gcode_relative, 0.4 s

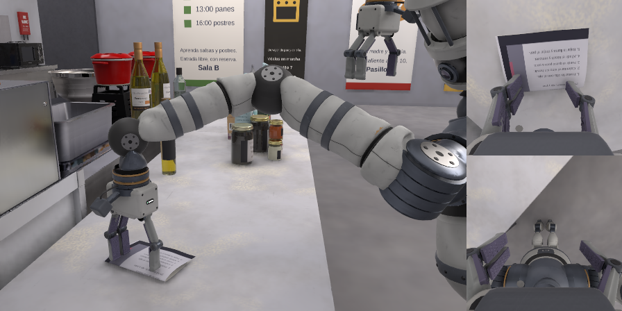R 281 11 342, 0 0 -100, 0 -100 0, 120. L 406 530 26, 0 0 -100, -93 -36 0, 79. Camera -243 794 420, 77 -58 -28, -60 -80 0

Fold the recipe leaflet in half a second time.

T2 G91 G1 X6.7 Y-16.6 Z-14.3 A0.1 B-0.1 C2.8 S78.6
